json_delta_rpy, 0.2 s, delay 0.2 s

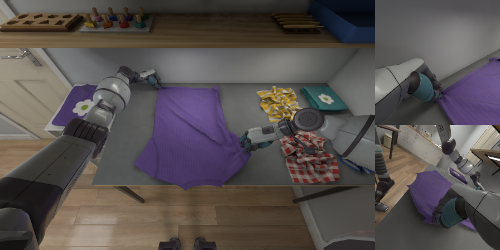R 461 -274 877, 1 12 -99, 12 98 12, 0, tips 20 48 154, 30 63 155, 6 64 154. L 960 187 827, 7 -49 -87, -92 30 -24, 0, tips 19 -48 154, 31 -61 154, 6 -63 156. Base. Head 0 54. Camera 156 0 1487, 58 0 -81, 0 -100 0

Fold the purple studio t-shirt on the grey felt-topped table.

{"right": {"position": {"x": 0.9, "y": -9.3, "z": -13.9}}}
